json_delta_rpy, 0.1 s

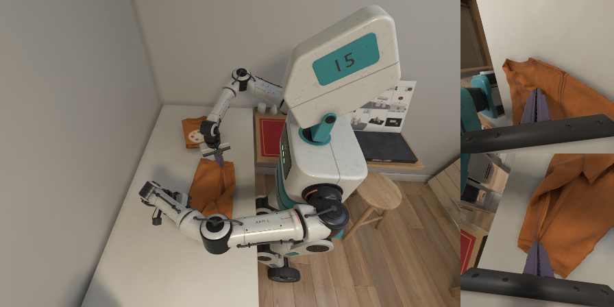R 394 -132 828, -17 -7 -98, 93 33 -18, 3. L 460 145 809, -57 -5 -82, 82 3 -57, 2. Base. Camera 309 506 1675, 4 -64 -77, -100 -8 1

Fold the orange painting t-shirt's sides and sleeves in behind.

{"right": {"position": {"x": -4.1, "y": -5.9, "z": 3.0}, "rotation": {"roll": 0.3, "pitch": 0.9, "yaw": -1.5}, "grip": 0.00}, "left": {"grip": 0.00}}
